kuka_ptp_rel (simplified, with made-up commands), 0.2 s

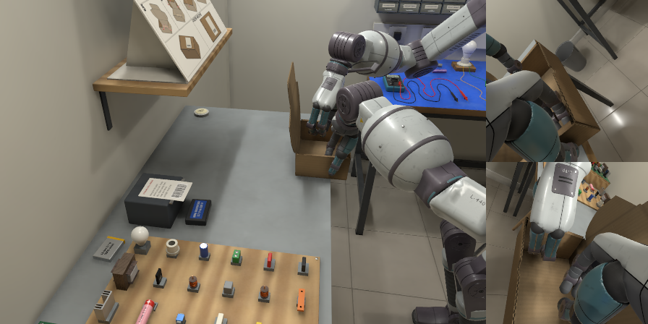R joints 43 37 -39 120 50 -75 -12, 568 -70 879, 5 -7 -100, 47 88 -3, 9, tips 23 47 149, 30 74 152, 6 79 153. L joints 47 40 -49 120 54 -74 -38, 537 69 839, 24 17 -96, 0 99 17, 24, tips 22 -37 153, 30 -83 154, 6 -80 154. Torso joints 513. Base. Camera 625 1035 1467, 14 -82 -55, -99 -17 -1

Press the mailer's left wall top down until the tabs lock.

R: PTP_REL {A1 5.02, A2 -2.28, A3 -2.55, A4 -0.21, A5 0.23, A6 -4.67, A7 -2.13}
R: GRIP(23.9)
R: SET_thumb({thumb_x -1.0, thumb_y -6.1, thumb_z 3.1})
R: SET_index({index_x 0.0, index_y 1.8, index_z 2.1})
R: SET_middle({middle_x -0.1, middle_y -0.6, middle_z 1.1})
L: PTP_REL {A1 0.04, A2 -0.03, A3 0.00, A4 -0.17, A5 0.08, A6 0.02, A7 -0.10}
L: GRIP(8.4)
L: SET_thumb({thumb_x 0.0, thumb_y 0.2, thumb_z 0.1})
L: SET_index({index_x 0.1, index_y 1.3, index_z -0.2})
